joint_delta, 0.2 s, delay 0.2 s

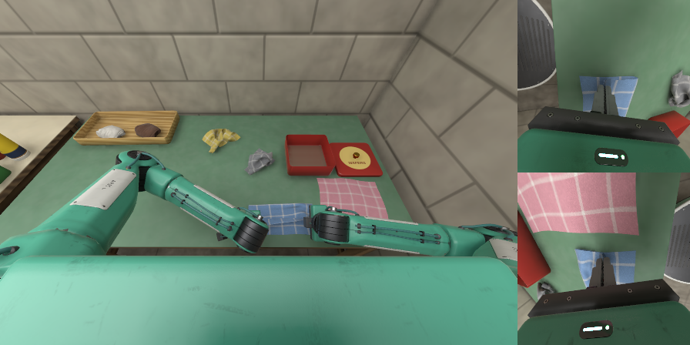R joints 32 53 -80 139 15 -87 -7, 362 -196 20, 42 0 -91, -91 0 -42, 2. L joints 64 17 -112 128 30 -96 28, 341 19 22, 41 0 -91, 91 0 41, 2. Torso joints 680. Base. Head 0 54. Camera 127 -1 661, 58 0 -81, 0 -100 0

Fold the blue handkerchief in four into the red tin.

R500497499498499497500498 L500501499499500500500498 B500500500
